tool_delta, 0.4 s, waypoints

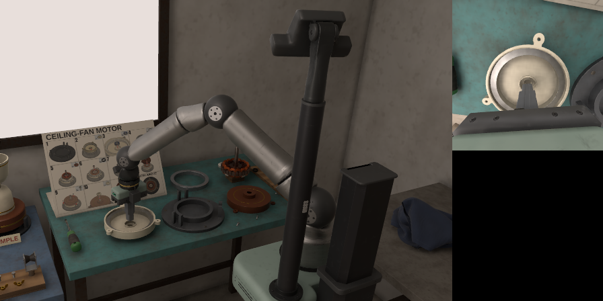R -272 896 1393, 0 100 0, 73 0 68, 0. Camera 1748, 3 41 91, 100 -6 0

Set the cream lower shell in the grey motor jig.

R500500523501500500530
